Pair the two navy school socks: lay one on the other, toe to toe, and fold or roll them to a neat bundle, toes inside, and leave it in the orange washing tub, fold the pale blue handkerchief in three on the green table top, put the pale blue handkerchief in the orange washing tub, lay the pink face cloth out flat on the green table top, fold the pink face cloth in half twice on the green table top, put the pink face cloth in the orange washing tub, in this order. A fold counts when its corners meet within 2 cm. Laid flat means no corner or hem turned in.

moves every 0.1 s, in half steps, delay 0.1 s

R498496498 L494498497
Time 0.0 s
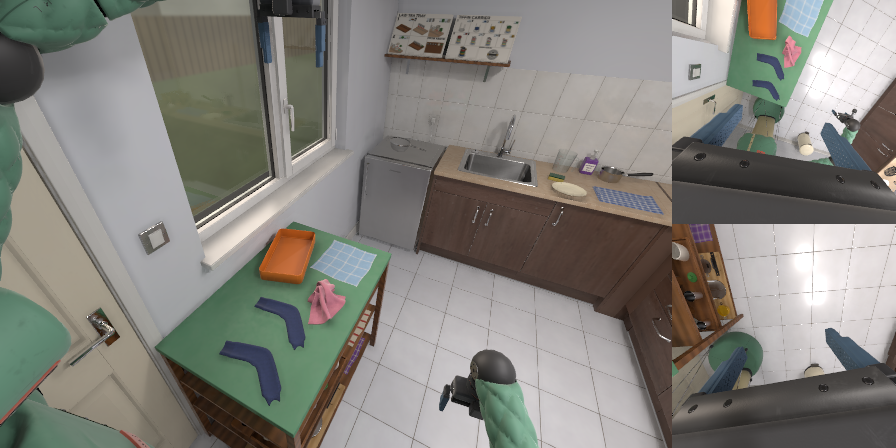C536 R593716332500600500595500468110e578686209 L482527428500600500595500468110e383517360

B500499501
B499497504
B498494508
B496490513
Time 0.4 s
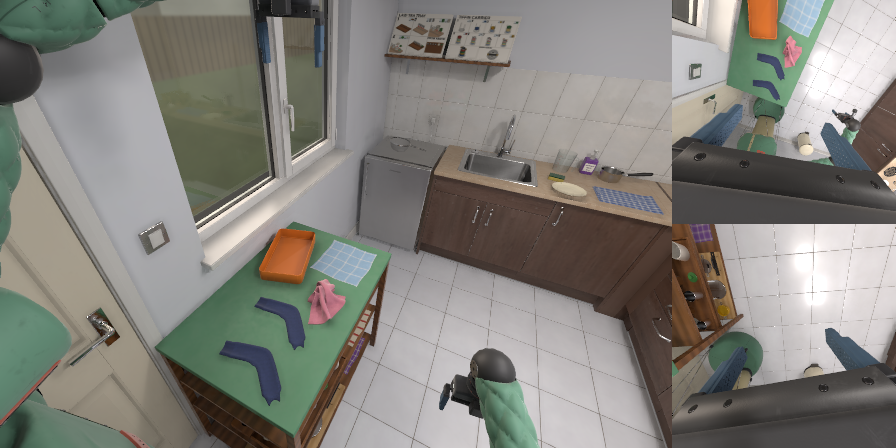C536 R593716333500600500595500469110e579686209 L481527428500600500595500469110e383517359

B495486517
B495483521
B494480525
B492477529
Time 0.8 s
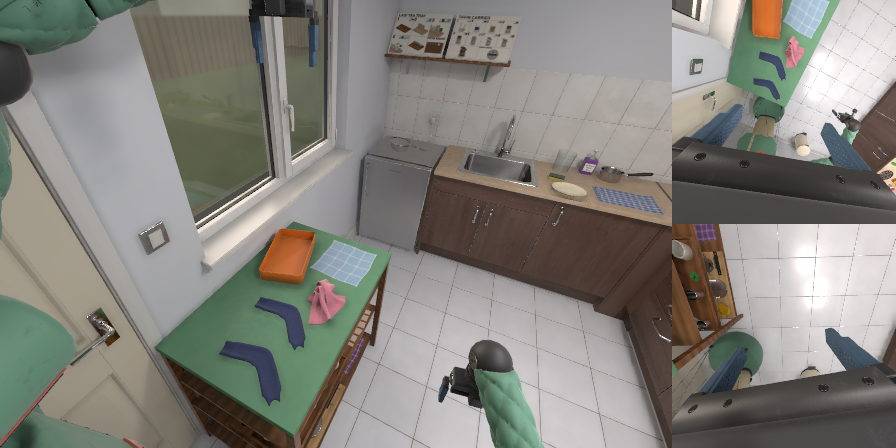C536 R594716339500600500596500474110e586686214 L478526428500600500596500474110e383517355

R496496500 B492474532
B491471535
B490468540
B489465544
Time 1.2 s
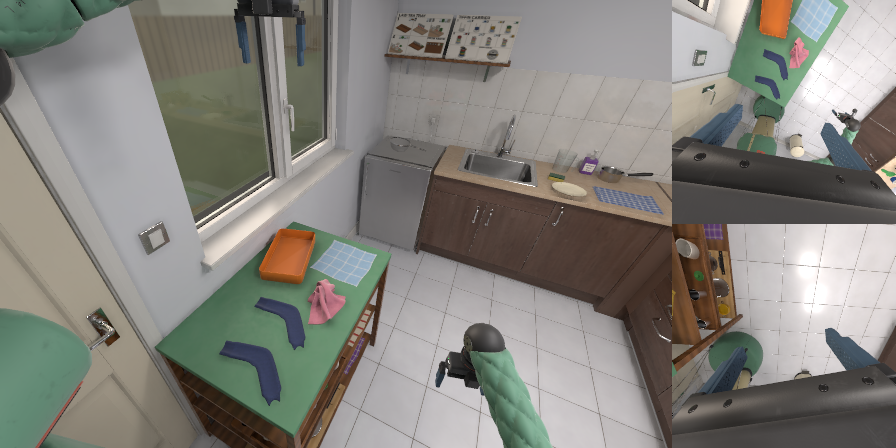C536 R595716351500600500599500483110e599686225 L470527428500600500599500483110e384517346

B489463546
B489461548
B488459550
B487457553
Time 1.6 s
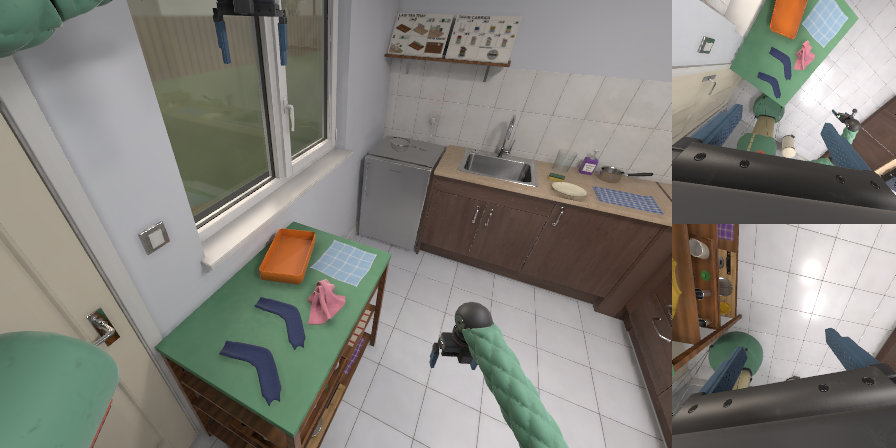C536 R595716367500600500600500497110e615686243 L461526426500600500600500497110e386517334

B487455556
B487455556
B486454557
B486453559
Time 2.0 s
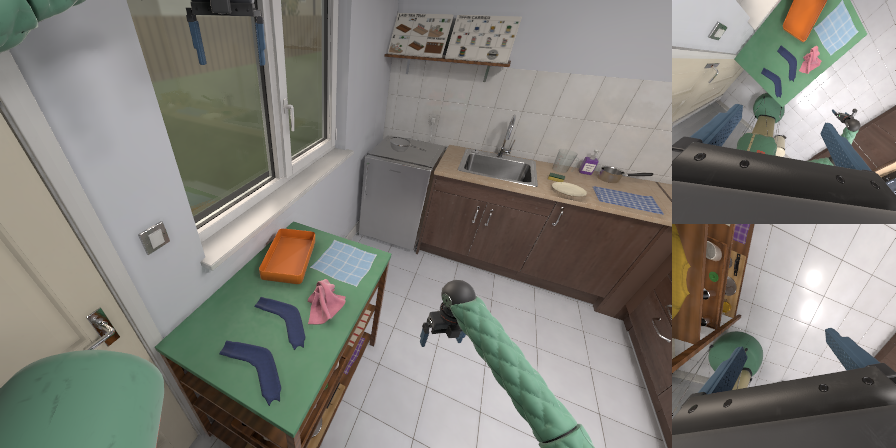C536 R592716387500600500599500514110e631686267 L449527423500600500599500513110e391517320

B486451560
B486452559
B486452560
B487452559
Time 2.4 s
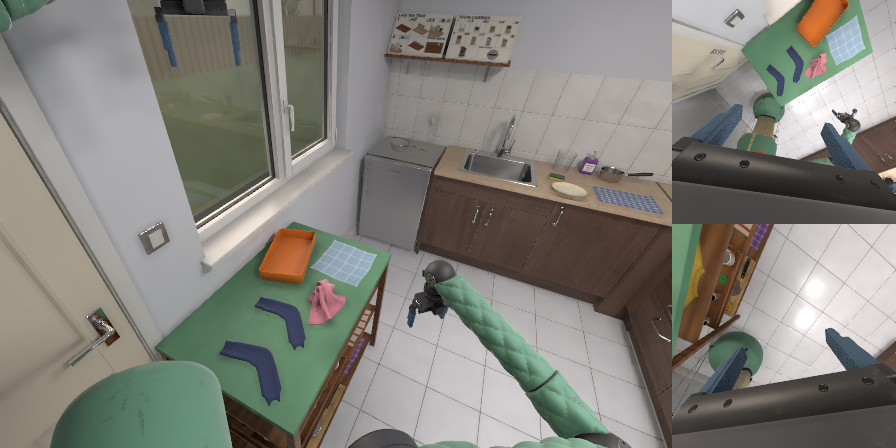C536 R584716407500600500595500531110e645686296 L438527417500600500595500531110e398517306

B487453558
B486453558
B486454557
B487455556
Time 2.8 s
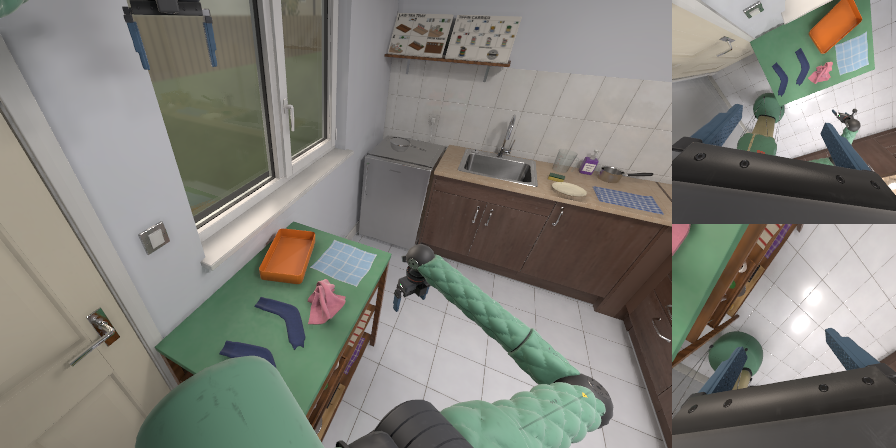C536 R574716425500600500588500547110e652686326 L428527410500600500588500547110e408517293

B488456554
B488457552
B488461549
B488463547
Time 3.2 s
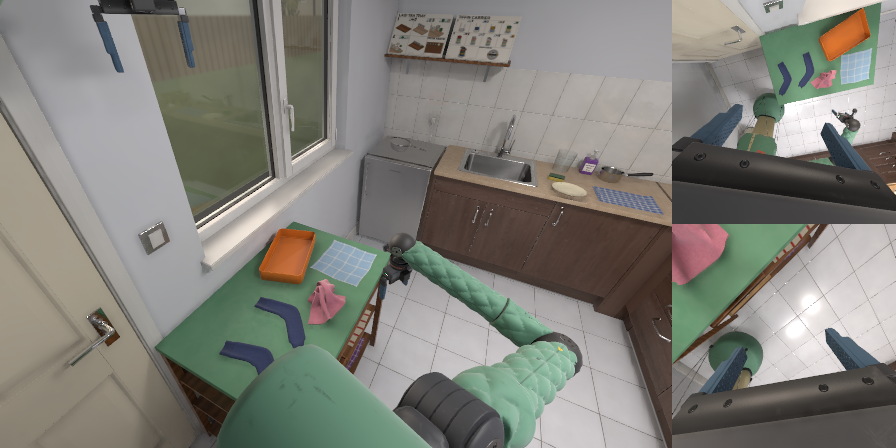C536 R563716440500600500580500560110e655686355 L421527403500600500580500560110e419517284

B489464545
B490467540
B491469538
B492473534
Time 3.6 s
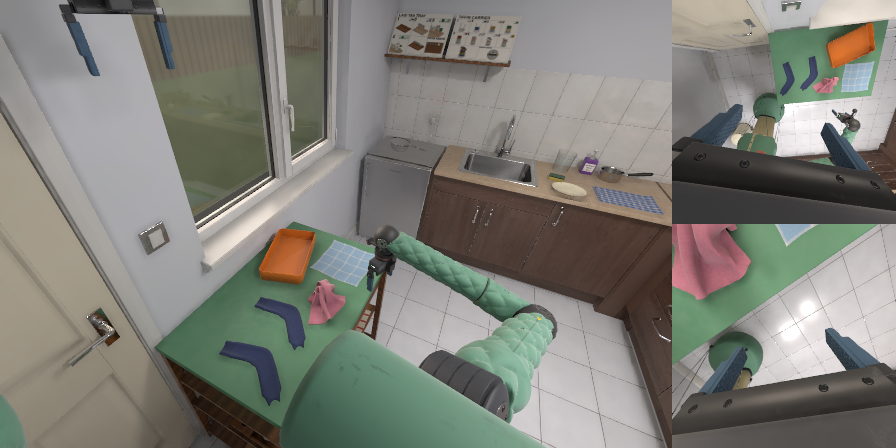C536 R551716450500600500572500570110e654686379 L415526395500600500572500570110e429517276

B492476531
B493479526
B494481522
B496485518
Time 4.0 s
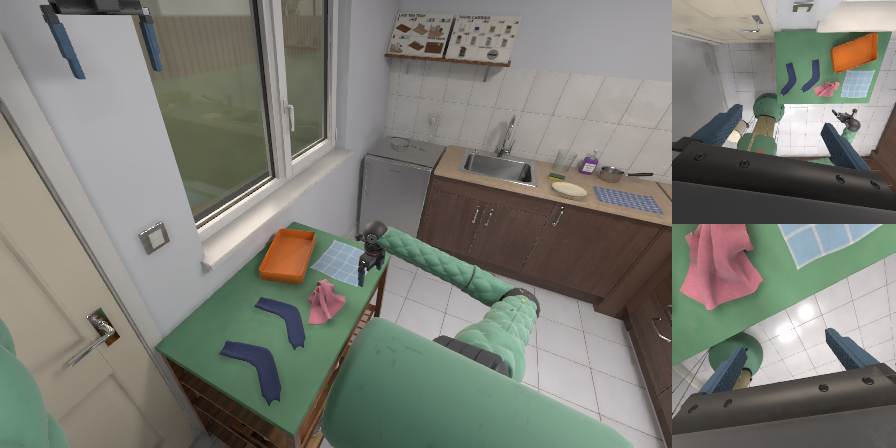C536 R543716456500600500566500575110e651686395 L412527390500600500566500575110e436517273

B497489514
B497493510
B498496506
B500498502
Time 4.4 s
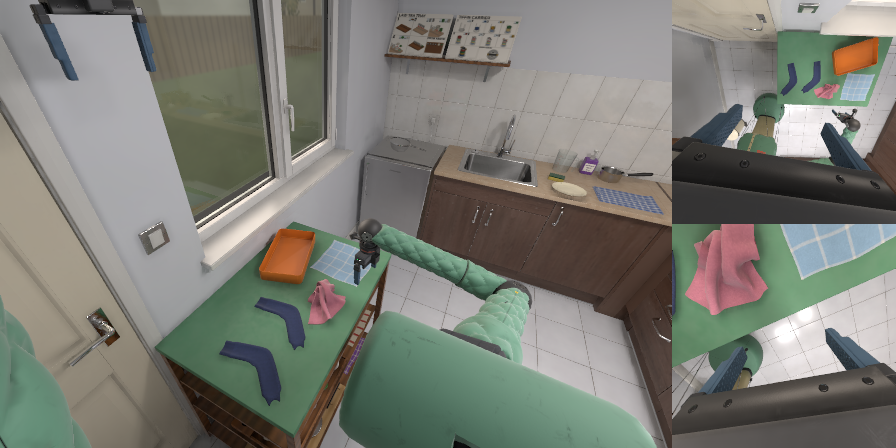C536 R539716459500600500563500578110e649686402 L410527387500600500563500578110e440517271

B500497500
B500495501
B500492502
B500489502
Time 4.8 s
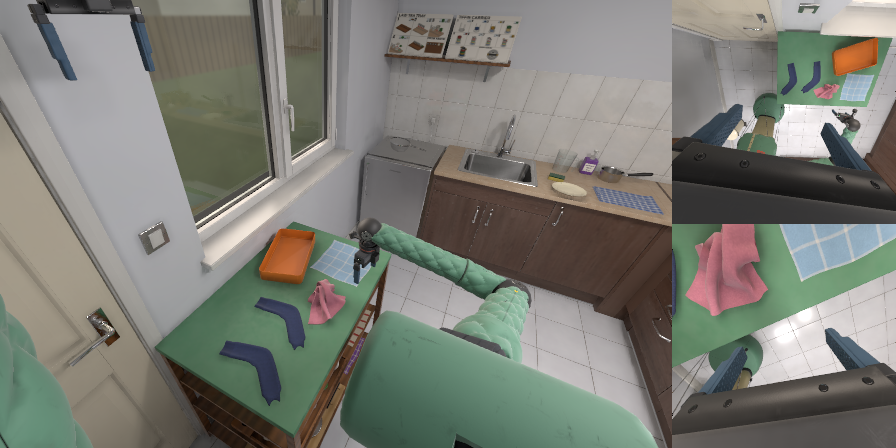C536 R539715460500600500562500578110e649686404 L411526388500600500562500578110e441517272

B500486503
B500483503
B501479504
B501477505
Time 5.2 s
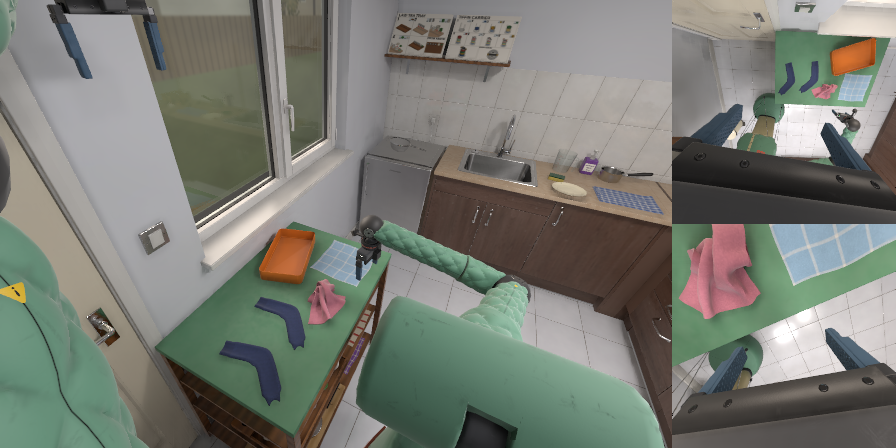C536 R542716465500600500562500579110e652686409 L414527392500600500562500579110e445517276

B500475505
B500472505
B501469506
B501467507
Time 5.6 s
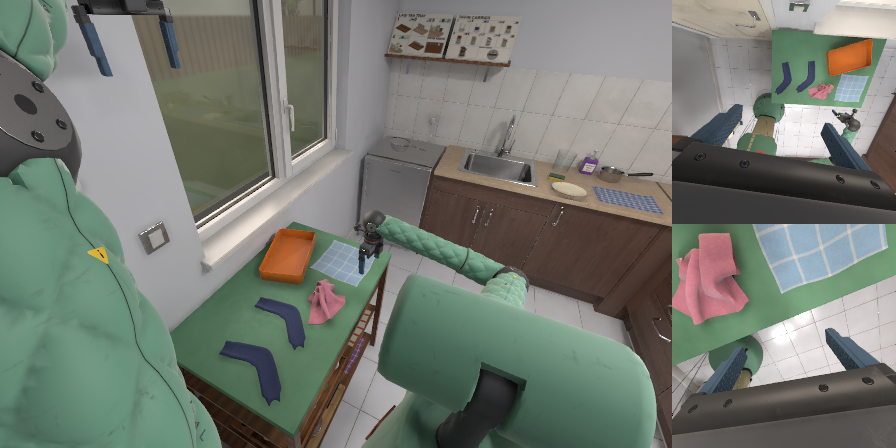C536 R545716474500600500561500580110e656686419 L418527399500600500561500580110e451517283

B500465507
B500462507
B501462507
B501459508
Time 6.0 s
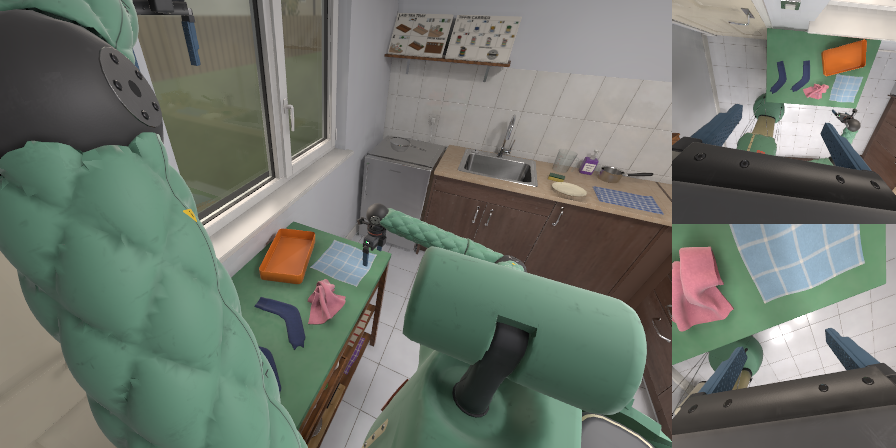C536 R550716486500600500559500581110e662686433 L425527409500600500559500581110e459517293

B501459509
B501457509
B501455509
B501454509
